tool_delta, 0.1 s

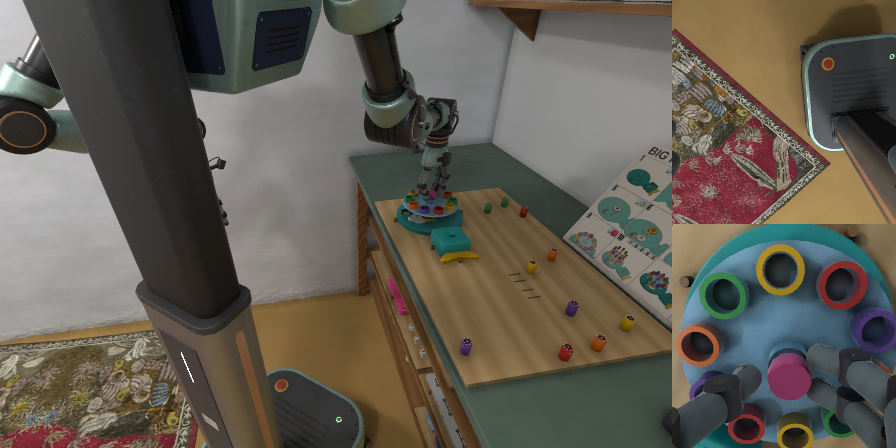R 256 509 944, 0 100 0, 75 0 67, 27, tips 0 -23 145, 12 22 147, -12 21 146. L -374 498 864, 0 100 0, 75 0 -66, 126, tips 0 75 145, 12 -74 147, -12 -74 147. Base. Camera 608, -2 54 84, 100 4 0

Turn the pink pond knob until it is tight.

R499500501500500442500t500500500i500499500m500500500 L500500500500500500500 B500500500
